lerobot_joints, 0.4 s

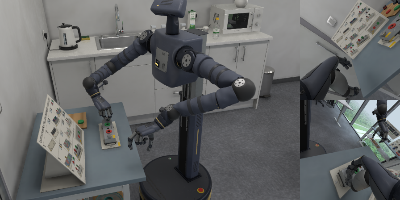R joints 44 34 -55 97 -94 79 119, 444 -84 63, 0 0 -100, -31 95 0, 14, tips 14 33 124, 24 61 125, 6 64 125, -10 40 59, -21 40 53. L joints 21 91 -56 133 1 -34 69, 439 329 122, 34 10 -94, -89 36 -29, 66, tips 15 -6 125, 24 -87 125, 7 -87 125, -10 -40 66, -21 -39 59. Torso joints 744. Base. Camera 873 1213 897, -43 -77 -48, -87 50 -2
{"right_j1.pos": 43.9, "right_j2.pos": 34.3, "right_j3.pos": -55.2, "right_j4.pos": 96.7, "right_j5.pos": -94.1, "right_j6.pos": 79.0, "right_j7.pos": 119.2, "right_grip.pos": 15, "right_thumb_x.pos": 14.2, "right_thumb_y.pos": 33.2, "right_thumb_z.pos": 123.6, "right_index_x.pos": 23.9, "right_index_y.pos": 60.6, "right_index_z.pos": 125.1, "right_middle_x.pos": 5.7, "right_middle_y.pos": 63.7, "right_middle_z.pos": 124.7, "right_ring_x.pos": -9.8, "right_ring_y.pos": 40.1, "right_ring_z.pos": 58.6, "right_little_x.pos": -21.4, "right_little_y.pos": 40.0, "right_little_z.pos": 53.3, "left_j1.pos": 21.1, "left_j2.pos": 90.6, "left_j3.pos": -55.7, "left_j4.pos": 132.7, "left_j5.pos": 1.3, "left_j6.pos": -34.3, "left_j7.pos": 69.2, "left_grip.pos": 68, "left_thumb_x.pos": 15.3, "left_thumb_y.pos": -6.1, "left_thumb_z.pos": 124.5, "left_index_x.pos": 24.1, "left_index_y.pos": -86.8, "left_index_z.pos": 125.4, "left_middle_x.pos": 6.9, "left_middle_y.pos": -86.8, "left_middle_z.pos": 125.4, "left_ring_x.pos": -9.8, "left_ring_y.pos": -40.1, "left_ring_z.pos": 65.6, "left_little_x.pos": -21.2, "left_little_y.pos": -38.7, "left_little_z.pos": 59.4, "t1.pos": 744.5, "forward.pos": 0.0, "left.pos": 0.0, "turn_left.pos": 0.0}

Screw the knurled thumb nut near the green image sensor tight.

{"right_j1.pos": 42.8, "right_j2.pos": 35.3, "right_j3.pos": -54.5, "right_j4.pos": 98.4, "right_j5.pos": -95.3, "right_j6.pos": 76.9, "right_j7.pos": 122.3, "right_grip.pos": 0, "right_thumb_x.pos": 17.7, "right_thumb_y.pos": 56.3, "right_thumb_z.pos": 114.0, "right_index_x.pos": 21.1, "right_index_y.pos": 47.5, "right_index_z.pos": 119.8, "right_middle_x.pos": 5.4, "right_middle_y.pos": 50.8, "right_middle_z.pos": 119.1, "right_ring_x.pos": -9.9, "right_ring_y.pos": 41.0, "right_ring_z.pos": 57.0, "right_little_x.pos": -21.6, "right_little_y.pos": 41.6, "right_little_z.pos": 50.6, "left_j1.pos": 21.1, "left_j2.pos": 90.6, "left_j3.pos": -55.7, "left_j4.pos": 132.7, "left_j5.pos": 1.3, "left_j6.pos": -34.3, "left_j7.pos": 69.1, "left_grip.pos": 69, "left_thumb_x.pos": 15.4, "left_thumb_y.pos": -6.4, "left_thumb_z.pos": 124.5, "left_index_x.pos": 24.0, "left_index_y.pos": -86.2, "left_index_z.pos": 125.3, "left_middle_x.pos": 6.8, "left_middle_y.pos": -87.0, "left_middle_z.pos": 125.4, "left_ring_x.pos": -9.8, "left_ring_y.pos": -40.2, "left_ring_z.pos": 65.8, "left_little_x.pos": -20.9, "left_little_y.pos": -38.7, "left_little_z.pos": 59.5, "t1.pos": 744.5, "forward.pos": 0.0, "left.pos": 0.0, "turn_left.pos": 0.0}
